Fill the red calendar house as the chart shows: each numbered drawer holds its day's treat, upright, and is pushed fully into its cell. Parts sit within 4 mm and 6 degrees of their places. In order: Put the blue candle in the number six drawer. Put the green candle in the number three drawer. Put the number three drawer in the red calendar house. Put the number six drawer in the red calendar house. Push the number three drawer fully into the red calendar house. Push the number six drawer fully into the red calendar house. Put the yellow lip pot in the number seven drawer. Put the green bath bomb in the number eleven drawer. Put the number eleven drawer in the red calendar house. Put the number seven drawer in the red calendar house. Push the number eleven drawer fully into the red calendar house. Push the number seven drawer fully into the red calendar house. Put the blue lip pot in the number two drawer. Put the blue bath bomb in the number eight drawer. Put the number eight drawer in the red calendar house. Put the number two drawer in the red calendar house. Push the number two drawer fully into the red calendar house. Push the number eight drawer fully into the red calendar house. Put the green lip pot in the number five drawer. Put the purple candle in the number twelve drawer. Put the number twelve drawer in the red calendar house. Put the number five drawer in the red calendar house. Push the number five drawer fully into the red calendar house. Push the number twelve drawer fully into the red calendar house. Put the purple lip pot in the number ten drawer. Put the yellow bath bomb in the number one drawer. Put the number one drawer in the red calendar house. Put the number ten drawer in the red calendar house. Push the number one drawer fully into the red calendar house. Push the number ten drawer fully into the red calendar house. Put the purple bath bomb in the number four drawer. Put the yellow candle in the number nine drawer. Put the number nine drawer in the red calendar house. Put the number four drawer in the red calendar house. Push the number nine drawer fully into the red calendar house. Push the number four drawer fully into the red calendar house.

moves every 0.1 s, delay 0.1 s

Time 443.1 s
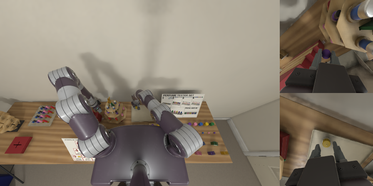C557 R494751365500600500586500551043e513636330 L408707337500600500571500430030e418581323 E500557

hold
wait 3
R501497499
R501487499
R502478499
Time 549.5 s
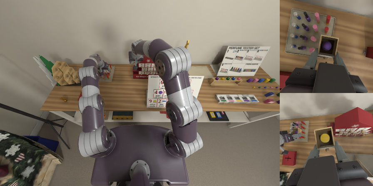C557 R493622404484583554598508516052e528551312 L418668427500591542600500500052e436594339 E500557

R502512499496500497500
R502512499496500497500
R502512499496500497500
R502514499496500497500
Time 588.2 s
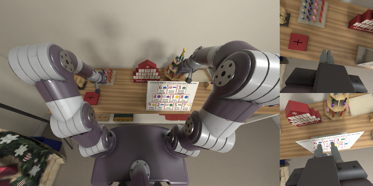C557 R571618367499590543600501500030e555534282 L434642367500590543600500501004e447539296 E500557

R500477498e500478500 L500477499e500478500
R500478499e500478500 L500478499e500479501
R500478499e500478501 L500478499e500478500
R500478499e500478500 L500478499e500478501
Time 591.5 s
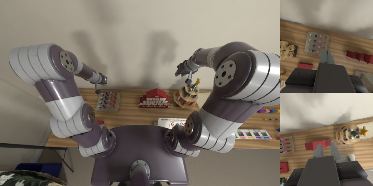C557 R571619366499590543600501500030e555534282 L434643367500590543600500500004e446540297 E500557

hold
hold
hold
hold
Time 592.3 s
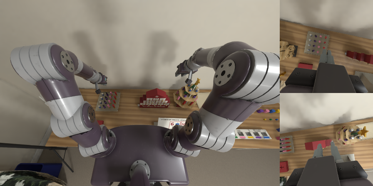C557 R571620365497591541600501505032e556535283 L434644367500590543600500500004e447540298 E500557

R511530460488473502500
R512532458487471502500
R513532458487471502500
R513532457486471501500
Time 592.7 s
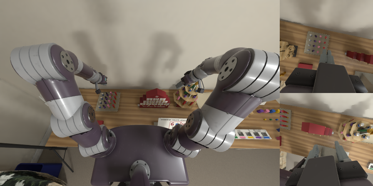C557 R575633350482596522591507541056e561537286 L434644367500590543600500500004e446540297 E500557

R513531457486472501500
R513531457486471501500
R515531457487471501500
R516531457487471501500
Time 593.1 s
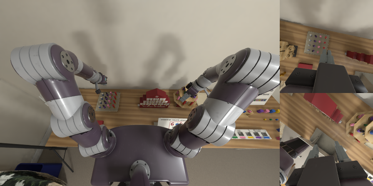C557 R581647332476597495566520572056e568541293 L434644367500590543600500500004e446540297 E500557

R516530457486471501500
R516529459486471500500
R515526463487471499500
R513521471488471497500
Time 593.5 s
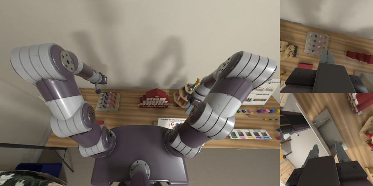C557 R587660315481593468532537587056e575549301 L434644367500590543600500500004e446540297 E500557

R510514481490472496500
R505506491494482496500
hold
hold
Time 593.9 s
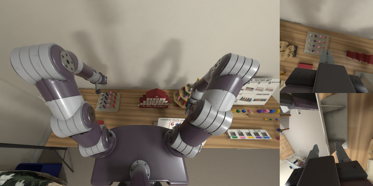C557 R591666307498588452501548588056e575554307 L434644367500590543600500500004e446540297 E500557

hold
R501500499
R500500499500500500500
hold
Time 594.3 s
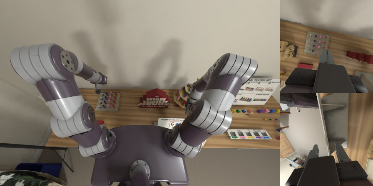C557 R591666307499587452501548587056e575554308 L434644367500590543600500500004e446540297 E500557

hold
R500506495
R499513491
R499517488
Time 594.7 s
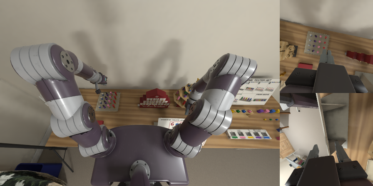C557 R591668306499587451501549587056e576554308 L434644367500590543600500500004e447540297 E500557

R499517488
R499517489
R499515490
R499508494
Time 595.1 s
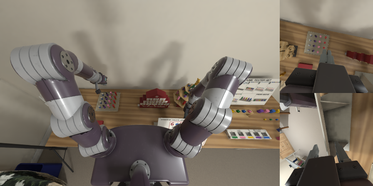C557 R591676301499587451501549587056e578559310 L434644367500590543600500500004e446540297 E500557

R499502497
hold
R500499499500500500460
R500499499500500500460
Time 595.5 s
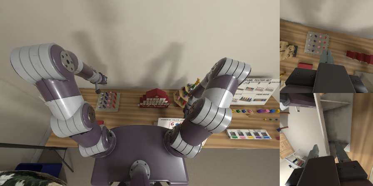C557 R591677300499587451501549587056e579560311 L434644367500590543600500500004e446540297 E500557

R500500499500500500460
R500500499500500500485
hold
hold
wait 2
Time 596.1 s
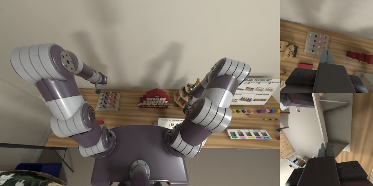C557 R591677300499587451502549587007e579561311 L434644367500590543600500500004e446540297 E500557

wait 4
R494498502
R486496504501498501500
R476496506
R470498507
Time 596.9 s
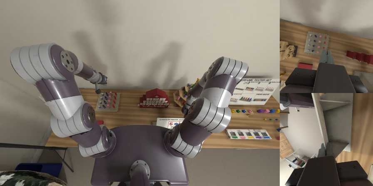C557 R587677302500587452500548587007e577560312 L434644367500590543600500500004e446540297 E500557

R468498508
R467498508
R467499508
R468499508
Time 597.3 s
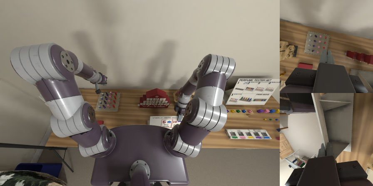C557 R576676305500588452500548588007e568559314 L434644367500590543600500501004e446540297 E500557

R468499508
R468499508
R467499509
R467499509
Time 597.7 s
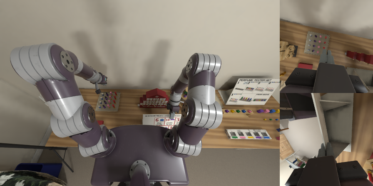C557 R561676310500587451500549587007e559559317 L434644367500590543600500501004e446540297 E500557

R468499508
R469498508
R472499507
R476500506
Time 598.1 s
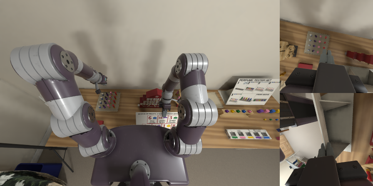C557 R548676314500588452500548588007e549560319 L434644367500590543600500500004e447540297 E500557

R481501505
R487501503
R493501501
R498500500500501500540
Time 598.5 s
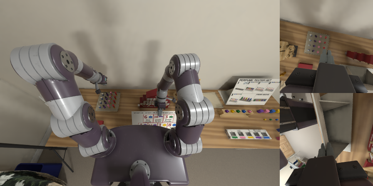C557 R541677315500587451500549587007e543561320 L434644367500590543600500500004e447540297 E500557

R500500499500501500540
R501499499501500500540
R501499499501500501516
hold
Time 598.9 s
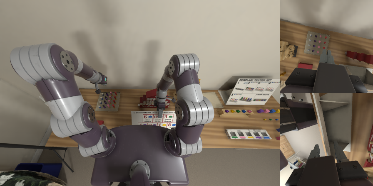C557 R540677316500587452500548587056e543561320 L434644367500590543600500500004e447540297 E500557

R500500499500500500500
hold
hold
hold
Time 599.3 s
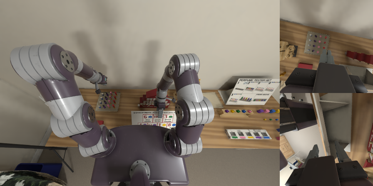C557 R540677316500587452500548587056e543561320 L434644367500590543600500500004e447540297 E500557

R501488506 L500499499500500500540
R501476512500501500500 L500499499500500500540
R501469514 L501499498500500500540
R504468511 L501499498500500500540
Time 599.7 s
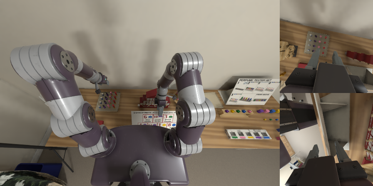C557 R540671319499588452501548588056e544558318 L434644367500590543600500500044e447540297 E500557

R518472500 L500499499500500500540
R534479489 L500499499500500500511
R546486482
R553492479499500499500
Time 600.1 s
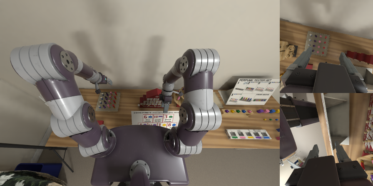C557 R548661320499588452501548588056e549551311 L434644367500590543600500501094e447540297 E500557

R555495477
R554496478
R554496478
R554496478
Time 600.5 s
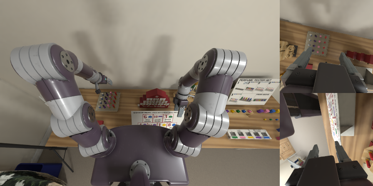C557 R572659310498588452501548588056e561548306 L434644367500590543600500500094e446540297 E500557

R554497477
R554499477
R554501477
R554502478
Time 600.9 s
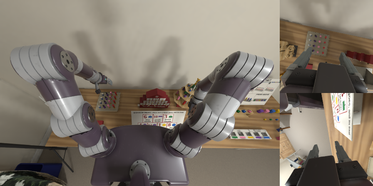C557 R592658302498588452501548588056e573548300 L434644367500590543600500500094e446540297 E500557

R554504477
R552506477499499499538
R545509480
R534511485
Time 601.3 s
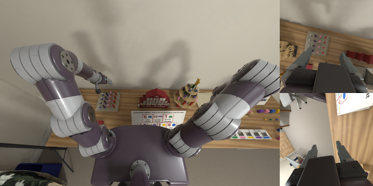C557 R616660292498587451501549587080e586551296 L434644367500590543600500500094e446540298 E500557

R518508491500499498500
R506503496
R500499498
hold
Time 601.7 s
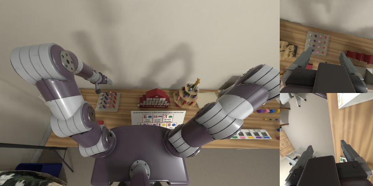C557 R623663290499587451501549587094e592555295 L434644367500590543600500501094e446540298 E500557

hold
hold
hold
hold
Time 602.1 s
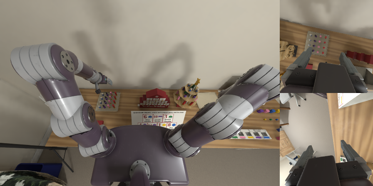C557 R623663289499587451501549587094e592555295 L434644367500590543600500501094e446540298 E500557

hold
hold
hold
hold
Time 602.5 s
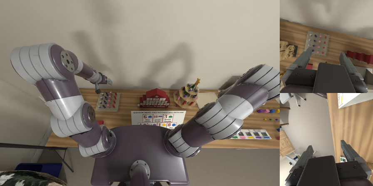C557 R623663289500587451501549587094e592555295 L434644367500590543600500501094e446540298 E500557

hold
hold
hold
hold
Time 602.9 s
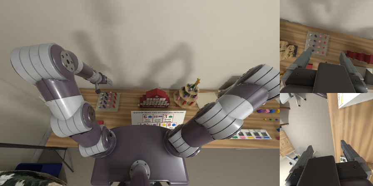C557 R623663289500587451501549587094e592555295 L434644367500590543600500501094e446540298 E500557

done
